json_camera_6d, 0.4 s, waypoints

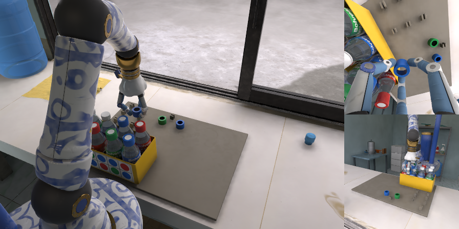R -125 -12 959, 4 77 63, 98 -16 13, 31, tips 0 -23 146, 20 12 146, -21 12 146. Base. Camera 748, -3 -78 -63
{"arm": {"position": [-0.125, -0.012, 0.959], "rotation": [-0.199, -0.614, 0.763, 0.979, -0.156, 0.130], "gripper": 0.031, "thumb": [0.000, -0.023, 0.146], "index": [0.020, 0.012, 0.146], "middle": [-0.021, 0.012, 0.146]}, "base": [0.000, 0.000, 0.000]}

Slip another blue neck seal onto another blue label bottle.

{"arm": {"position": [-0.217, -0.044, 0.884], "rotation": [-0.087, -0.626, 0.775, 0.996, -0.080, 0.047], "gripper": 0.016, "thumb": [0.000, -0.016, 0.143], "index": [0.010, 0.006, 0.142], "middle": [-0.012, 0.007, 0.142]}, "base": [0.000, 0.000, 0.000]}
